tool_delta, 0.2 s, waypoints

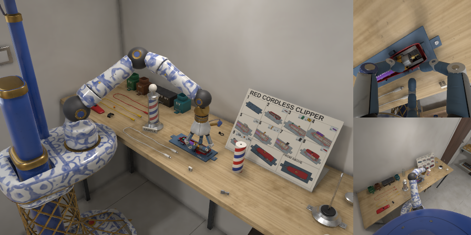R 115 835 1125, 0 100 0, -22 0 -98, 36, tips 0 -25 131, 22 13 132, -23 13 133. Base. Camera 872, 1 52 86, 100 -1 0

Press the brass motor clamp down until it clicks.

R499499508500500500501t500499501i500500500m500500500 B500500500
